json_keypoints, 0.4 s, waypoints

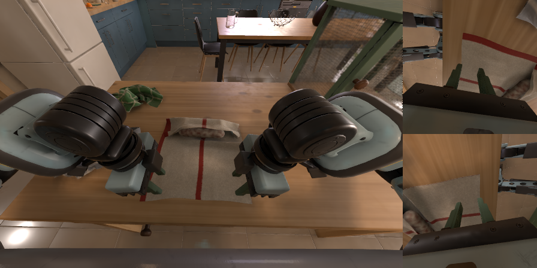R 348 -93 860, -1 21 -98, -100 -1 1, 36. L 350 107 864, 0 -20 -98, 100 0 0, 37. Base. Head 0 50. Camera 225 0 1192, 64 0 -77, 0 -100 0
{"right": {"points": [348.7, -118.4, 977.4, 375.8, -93.0, 859.9, 319.9, -93.6, 860.2]}, "left": {"points": [349.7, 130.7, 981.3, 377.9, 107.1, 863.6, 321.4, 107.0, 863.6]}, "base": [0.0, 0.0, 0.000], "head": [0.002, 0.871]}

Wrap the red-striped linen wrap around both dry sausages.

{"right": {"points": [338.6, -118.3, 931.2, 365.9, -93.1, 813.7, 310.0, -93.2, 814.1]}, "left": {"points": [342.3, 142.3, 932.7, 369.4, 117.8, 814.9, 312.9, 117.7, 815.5]}}
